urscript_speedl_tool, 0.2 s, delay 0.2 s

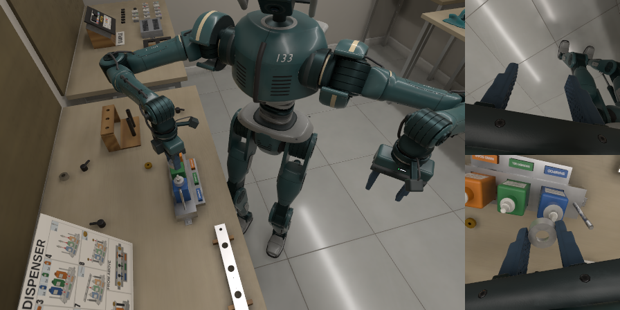R -197 661 567, 0 100 1, 63 1 -78, 32. L 366 578 396, 0 100 1, -87 -1 49, 60. Base. Camera 1687, -1 74 67, 100 2 0

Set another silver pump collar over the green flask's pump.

speedl(in_tool([0.078, -0.077, 0.027, 0.00, 0.00, -1.58]), a=5) # right
rq_move(187) # right
speedl(in_tool([0.000, 0.000, 0.000, 0.00, 0.00, 0.00]), a=5) # left
rq_move(117) # left
set_base([0.000, 0.000, 0.00])
